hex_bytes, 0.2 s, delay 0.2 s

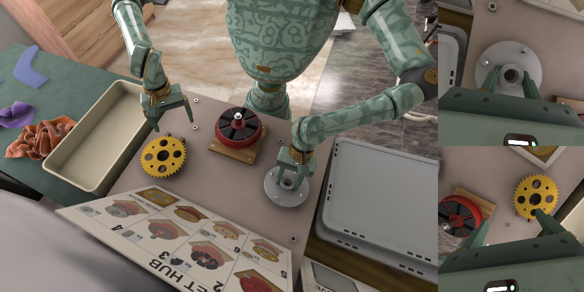R -190 546 396, 6 99 -13, -97 2 -26, 99. L 161 706 244, -19 89 -41, -91 0 42, 46. Base. Camera 755, -8 87 49, 100 9 0

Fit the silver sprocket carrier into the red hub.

7F1951A097E17828A917C800800800800800800ABC800800800
